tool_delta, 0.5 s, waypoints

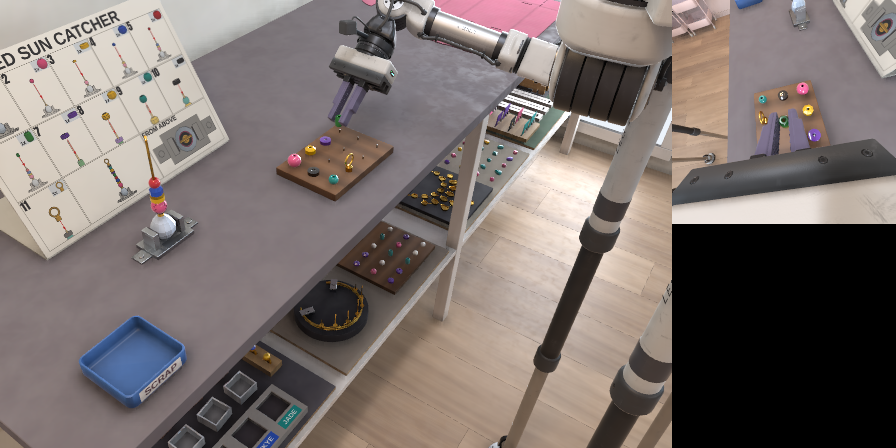R 22 600 1002, -43 67 -60, -81 1 59, 14. Camera 696, 2 65 76, 100 -3 0

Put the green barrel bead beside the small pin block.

R464497512500500500486
